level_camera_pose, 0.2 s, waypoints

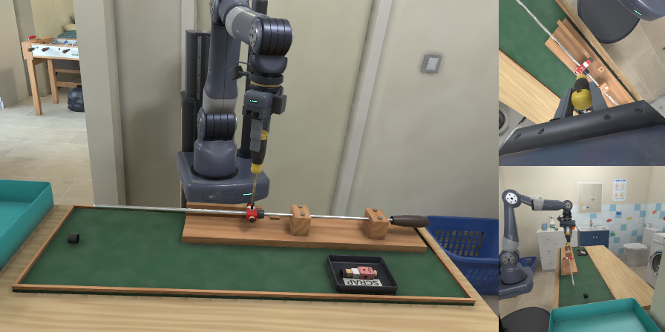R 45 298 774, -2 100 1, 41 0 91, 31. Base. Camera 1332, 3 42 91, 100 -8 0
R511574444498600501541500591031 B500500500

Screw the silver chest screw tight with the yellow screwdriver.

R511575443499600501564500577021
